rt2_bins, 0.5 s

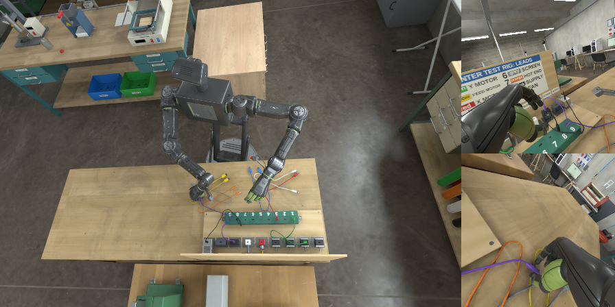R 533 57 19, -1 1 -100, 62 -79 -1, 10, tips 15 29 124, 15 64 125, 6 44 75, -10 40 66, -21 39 60. L 495 383 230, 43 -45 -78, -88 0 -48, 35, tips 15 -22 125, 24 -71 126, 6 -72 125, -10 -40 66, -21 -39 60. Base. Camera 818 578 1492, -38 -26 -89, -29 95 -15

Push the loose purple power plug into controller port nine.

0 128 128 128 128 128 128 255 128 132 128 129 123 128 128 128 128 128 128 128 128 128 128 128 128 128 128 128 128 161 128 128 128 128 128 128 128 128 128 128 128 128 128 128 128 128 128 128
